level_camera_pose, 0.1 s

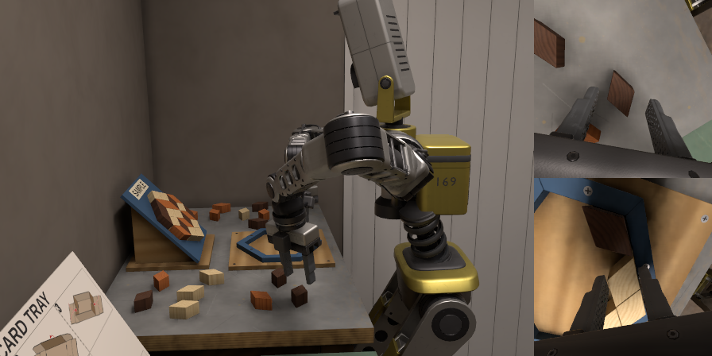R 75 490 1464, 0 100 0, 85 0 53, 34. L 59 470 1102, 14 98 14, 71 0 -71, 54. Base. Camera 538, -1 23 97, 100 2 0
R519622616500600500585500553034 L515618526514598514571500429054 B500500500

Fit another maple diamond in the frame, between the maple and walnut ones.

R519623616500600500585500553047
